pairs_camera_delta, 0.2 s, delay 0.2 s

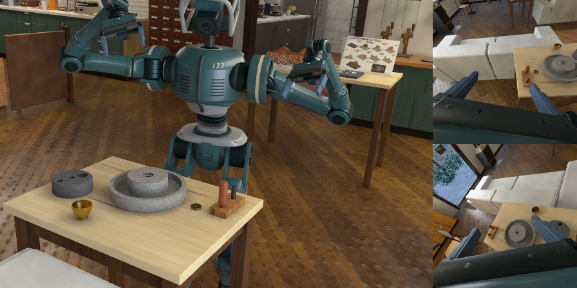R -294 -310 1439, 22 81 -54, -97 25 -3, 110. L 265 -162 1418, -39 77 -51, -77 2 63, 110. Base. Camera 676, 5 -94 -34

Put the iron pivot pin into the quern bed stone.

R: position x=+0 y=+0 z=+0 | L: position x=-8 y=+41 z=-9 rotation rx=+7.9 ry=-5.6 rz=+3.8 | base forward=+0 left=+0 turn_left=+0.0
